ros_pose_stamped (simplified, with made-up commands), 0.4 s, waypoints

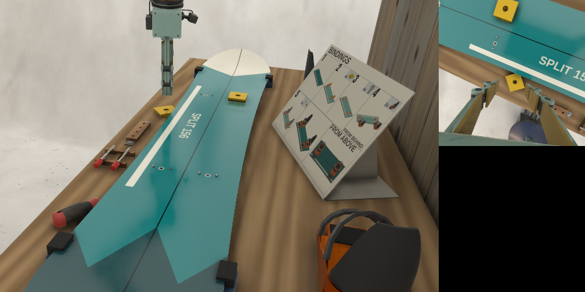R 424 -765 75, 14 3 -99, -96 -24 -14, 78. Base. Camera -760 -1088 483, 88 11 -46, 15 -99 7
pose: {position: {x: 0.4244, y: -0.7646, z: 0.0747}, orientation: {x: -0.785, y: 0.616, z: -0.045, w: 0.054}}
gripper: {position: 0.0779}
base: {forward: 0.0000, left: 0.0000, turn_left: 0.000}

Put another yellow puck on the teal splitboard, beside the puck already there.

pose: {position: {x: 0.4135, y: -0.7488, z: 0.0738}, orientation: {x: -0.907, y: 0.419, z: 0.039, w: 0.018}}
